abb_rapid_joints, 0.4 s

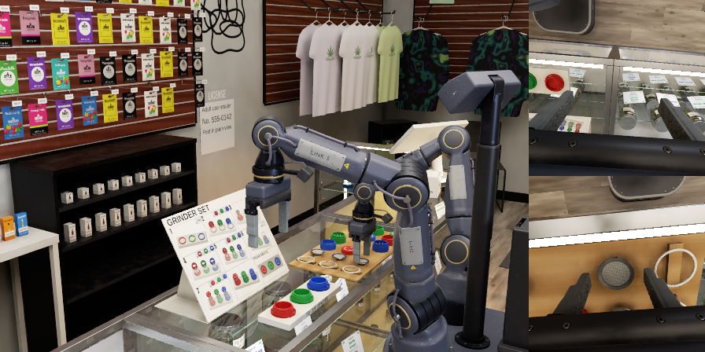R joints 7 14 17 113 -28 60 25, 388 -208 40, 0 0 -100, 0 100 0, 68. L joints -23 0 -46 59 -20 111 -32, 309 471 323, 0 0 -100, 0 100 0, 110. Torso joints 536. Base. Camera -368 1510 748, 54 -81 -23, -83 -55 0
T_ROB_R: MoveAbsJ [6.9,14.3,16.7,113.3,-27.8,59.5,24.9], vmax, fine, tool0;
T_ROB_R: g_MoveTo 67.9;
T_ROB_L: MoveAbsJ [-23.1,0.1,-46.3,59.3,-19.7,111.2,-31.9], vmax, fine, tool0;
T_ROB_L: g_MoveTo 110.0;
Set_torso [535.5];
Set_base [0.0,0.0,0.0];

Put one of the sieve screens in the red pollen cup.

T_ROB_R: MoveAbsJ [7.0,15.2,16.3,114.1,-28.6,57.9,25.4], vmax, fine, tool0;
T_ROB_L: MoveAbsJ [-23.1,0.0,-46.3,59.4,-19.8,111.2,-31.9], vmax, fine, tool0;
